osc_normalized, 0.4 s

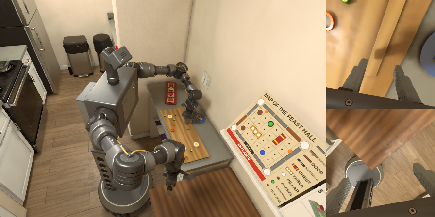R 458 -349 261, 0 0 -100, 0 -100 0, 110. L 510 288 63, 0 0 -100, 82 57 0, 47. Base. Camera 461 -805 1217, -11 72 -69, 98 19 4

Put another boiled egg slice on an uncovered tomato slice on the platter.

[0.000, 0.000, 0.000, 0.000, 0.000, 0.000, -1.00, 0.251, -0.543, 0.000, 0.000, 0.000, 0.000, 0.14, 0.000, 0.000, 0.000]
